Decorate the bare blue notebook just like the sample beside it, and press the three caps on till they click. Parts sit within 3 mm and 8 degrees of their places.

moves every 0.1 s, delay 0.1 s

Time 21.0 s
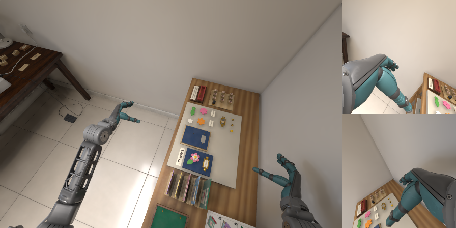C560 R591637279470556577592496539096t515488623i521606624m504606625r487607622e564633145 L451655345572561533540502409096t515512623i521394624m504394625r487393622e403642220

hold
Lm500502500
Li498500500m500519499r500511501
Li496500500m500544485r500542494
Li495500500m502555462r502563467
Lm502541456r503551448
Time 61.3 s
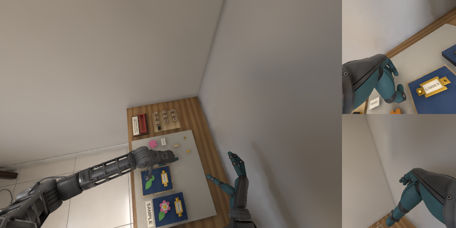C560 R545638276455538581566453559096t515488623i521606624m504606625r487607622e549629133 L496705292501600499405500469015t517475607i517432607m507457572r490460565e393636250

L529499546500487500500r500500501
L529500546501487500500
L528500545501487500500
L528500545501486500500
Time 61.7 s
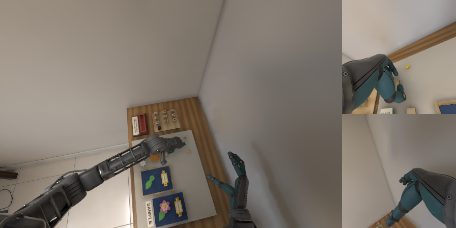C560 R545638276455538581566453559096t515488623i521606624m504606625r487607622e549629133 L508705311501600498412500452016t517475607i517431607m507457574r490460566e410641255

L527501544501487500500
L524510537500489500500
L518520528500491500500
L510527515
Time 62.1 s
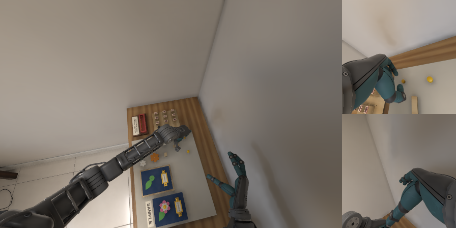C560 R545638276455538581566453559096t515488623i521606624m504606625r487607622e549629133 L519706328501600499422500437016t517475607i517431607m507457574r490460566e427641262

L504526506
L500517501
hold
hold
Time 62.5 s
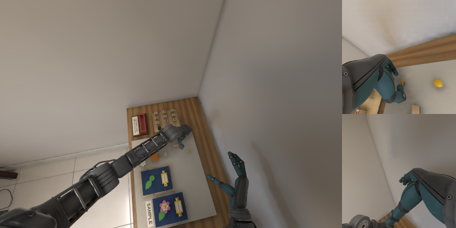C560 R545638276455538581566453559096t515488623i521606624m504606625r487607622e549629133 L521715332501600499425500434016t517475607i517431607m507457574r490460566e436640263

L499500500
hold
hold
L500507500t501495499i501505500
L500513500
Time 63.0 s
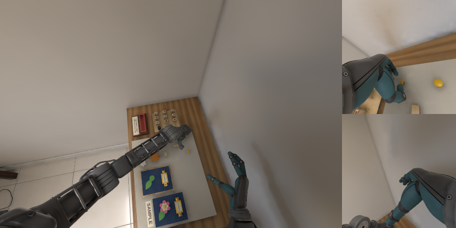C560 R545638276455538581566453559096t515488623i521606624m504606625r487607622e549629133 L521715332501600499425500434016t517474607i517432607m507457574r490460566e435640263

L500511499t500496500i500505500
Lt500498500i500505500
Li500505500
L500500500t500498500i500505500
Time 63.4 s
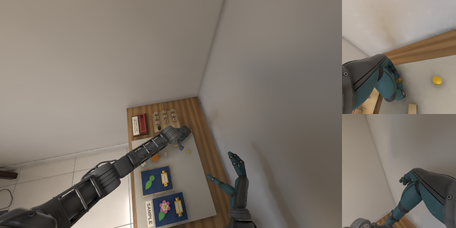C560 R545638276455538581566453559096t515488623i521606624m504606625r487607622e549629133 L521719332501600499425500434007t517469606i518438608m507457574r490460566e437640263

Lt500497500i501505500
Lt500496500i501505500
Lt500496500i501505500
Lt500499499i500501499
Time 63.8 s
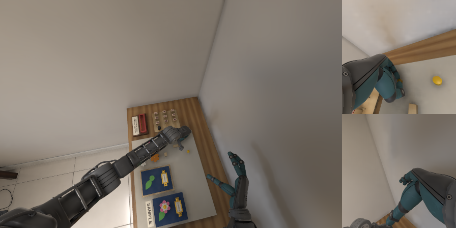C560 R545638276455538581566453559096t515488623i521606624m504606625r487607622e549629133 L521719332501600499425500434002t517467607i519443608m507457574r490460566e437640263

Lt501497497i501503497m500500498r500499498
Lm500500497r500500497
Lt501496498i501505498m500500497
Li500506498m500500497r500500497
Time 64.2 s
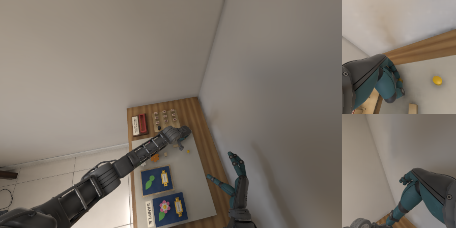C560 R545638276455538581566453559096t515488623i521606624m504606625r487607622e549629133 L521719332501600499425500434001t518466606i519443607m507456572r490460564e437640263

L500500500t500495498i500507497m500500497
L500497500i501507497m500500497r500499497
L500491500t500494497i501508496m500500497
L500479499
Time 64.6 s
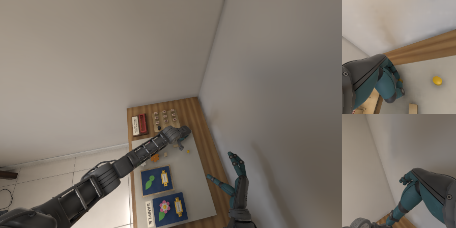C560 R545638276455538581566453559096t515488623i521606624m504606625r487607622e549629133 L521718332501600499425500434001t518466607i519444608m507456568r490459561e437640263

L498470496t501492496i502509495m500499498r500499498
L491469482
L485475465t501491495m500499498r500499498
L479486451
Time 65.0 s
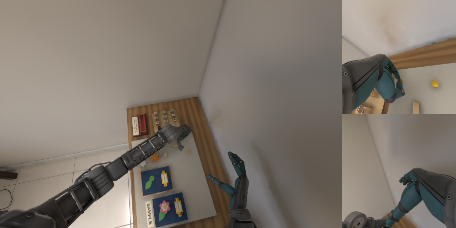C560 R546640273455538581566453559096t515488623i521606624m504606625r487607622e550630130 L521708325501600499424500435002t518466607i519444608m507455566r490458558e432643259

L478495447i502510494m500500497r500499498
L477500446
L477501446
L476501446
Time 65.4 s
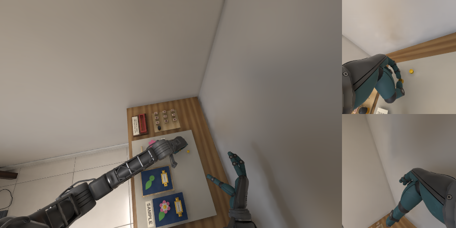C560 R545638276455538581566453559096t515488623i521606624m504606625r487607622e549629133 L510704306501600499425500434002t518466607i522444608m507455563r490457556e416645247

L477501446
L477501446
L478501446
L477502447
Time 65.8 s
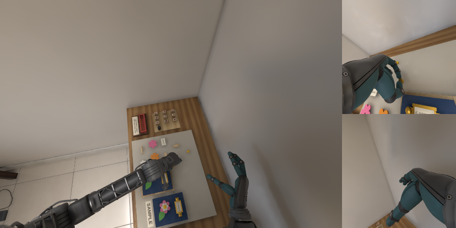C560 R545638276455538581566453559096t515488623i521606624m504606625r487607622e549629133 L501704284501600499425500434002t518466607i523444608m507455563r490457556e403645231

L478502449
L483507459499500499500
L488511472t502490495i498510494
L495509487
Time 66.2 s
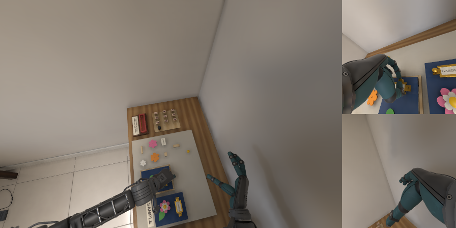C560 R545638276455538581566453559096t515488623i521606624m504606625r487607622e549629133 L493706266502600498425500434002t518466607i523444608m507455563r490457556e393640217

hold
hold
hold
L500503501
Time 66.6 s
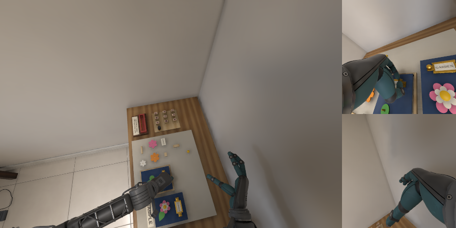C560 R545638276455538581566453559096t515488623i521606624m504606625r487607622e549629133 L492707264502600498425500434002t518467607i519444608m507455563r490457556e391639214

L500506502t502490494i502509495
L500507502t502491495i501507496r500500499
L500506501t501493496
L500506500
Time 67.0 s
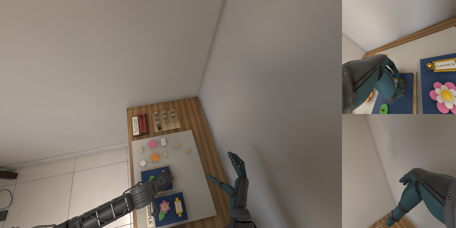C560 R545638276455538581566453559096t515488623i521606624m504606625r487607622e549629133 L492710264502600498425500434002t519467607i519444608m507455563r490457556e392639214

L500505500t501494497i501505498
L500504500t500495497i500504498
L500504500i501504498r500500501
Lt500494497i501506497
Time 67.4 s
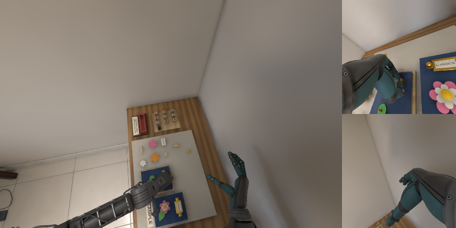C560 R545638276455538581566453559096t515488623i521606624m504606625r487607622e549629133 L492711264502600498425500434002t519466606i518444608m507455563r490457555e392639214

Li501507496
Lt501493497i502508495
Lt501492497i502509495
Lt501491496
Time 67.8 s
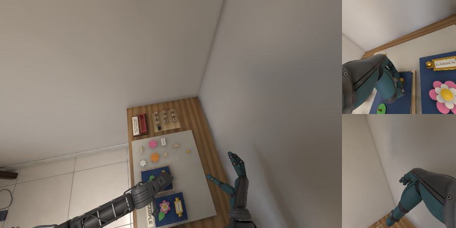C560 R545638276455538581566453559096t515488623i521606624m504606625r487607622e549629133 L492712264502600498425500434001t519466606i519444608m507455563r490457556e393639214

L500503500t501488494i502512492
L500505500i502513492
L500507499r500500499
L500509499
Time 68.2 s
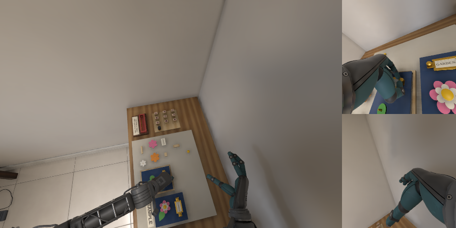C560 R545638276455538581566453559096t515488623i521606624m504606625r487607622e549629133 L492712265502600498425500434001t519466606i519444608m507455563r490457556e393639214

L500512499
L500513499
L500514499
L501512499
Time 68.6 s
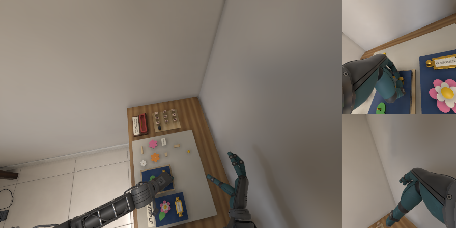C560 R545639276455538581566453559096t515488623i521606624m504606625r487607622e549629133 L492713265502600498425501434001t519465604i519444608m507455563r490457555e393640215

L502507498
L502504498
L502501498
L502498498t501487494
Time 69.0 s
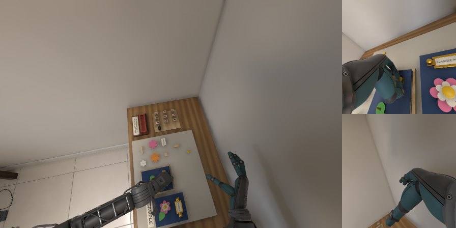C560 R546640273455538581566453559096t515488623i521606624m504606625r487607622e550630130 L493715262502600498425500434001t518466606i519444607m507455563r490457555e394641213

L502496498
L502494498
L502493498
hold
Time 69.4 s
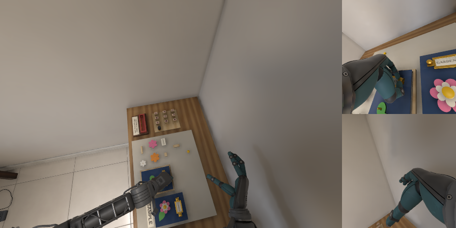C560 R545638276455538581566453559096t515488623i521606624m504606625r487607622e549629133 L491712265501600498425500434001t518466607i519445609m507455563r490457555e393639215

hold
L503498498
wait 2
L503501498
L503504498
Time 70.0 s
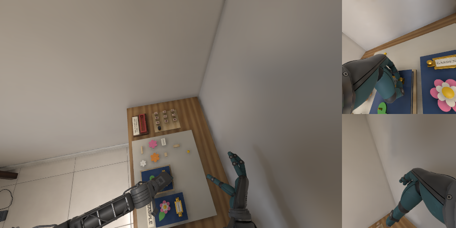C560 R546640273455538581566453559096t515488623i521606624m504606625r487607622e550630130 L492713262501600498425500434001t518466607i519445609m507455563r490457555e393641212

L503504498
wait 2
L502501498t501493497i501507496
Lt500499500i500501500
L502500498t500502500i500498500
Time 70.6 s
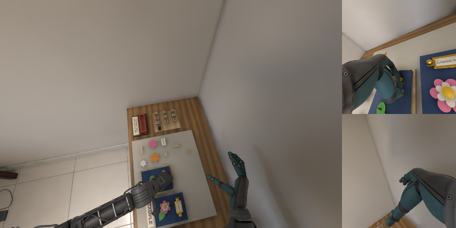C560 R546640273455538581566453559096t515488623i521606624m504606625r487607622e550630130 L493714262502600498425500434001t517466607i519445609m507455563r490457555e394641212

L502496498t500505500i500495500
L500487502t500510500i499487499m500501503r500501503
L497479508500499500500t498521502i497478498m500501506r500502506e492497507
L492479521501495500500t498512501i497482499m500500507r500502508e493497509
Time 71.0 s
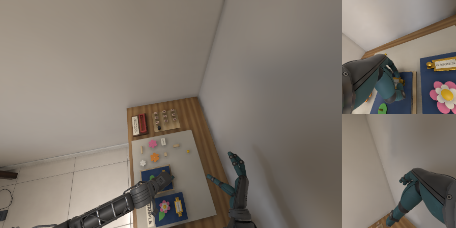C560 R545638276455538581566453559096t515488623i521606624m504606625r487607622e549629133 L492710265502600498425500434013t517474607i519435608m507456564r490458557e392639215

L488485532500491500500t498507500i498490500m500500506
L484493542500488500500t500501499i499498500m499500505r500501504
L481497548500486501500m499500504r500500503
L480499550500486501500
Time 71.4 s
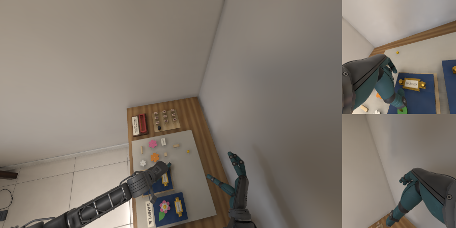C560 R545638276455538581566453559096t515488623i521606624m504606625r487607622e549629133 L486705279502600498434500425031t515485608i516421608m506456572r490460564e391639219

L481499550500486500500r500500501
L481500551501487500500
L481500551501487501500
L481500550500487501500
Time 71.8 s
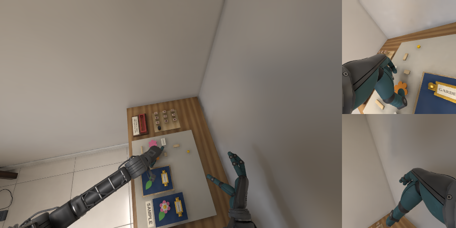C560 R545638276455538581566453559096t515488623i521606624m504606625r487607622e549629133 L479705299502600499449500414031t516485607i516422608m506456574r490460566e393641224

L481501549500487501500
L483508543501488501500
L487517534501490500500
L493524519
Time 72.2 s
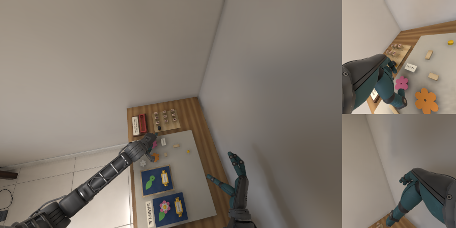C560 R545638276455538581566453559096t515488623i521606624m504606625r487607622e549629133 L472707318501600499465499406031t516485607i516422608m506456574r490460566e399643231

L496524508500498500500
L499516501
hold
hold
